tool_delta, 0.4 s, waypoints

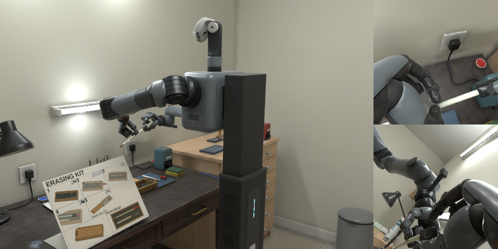R -239 402 2073, -58 46 -67, -27 -89 -37, 18, tips 17 22 123, 26 70 125, 6 44 75, -13 40 67. L -287 445 2013, 64 74 22, 68 -41 -60, 0, tips 17 -35 108, 24 -52 110, 6 -45 63, -14 -43 56. Base. Camera 696, 0 19 98, 100 0 0

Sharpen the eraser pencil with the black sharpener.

R501497503500500496492t500505500i500493500m500500499r500500499 L499500499501501499501t502495498i499506496m500500500r500500500 B500500501
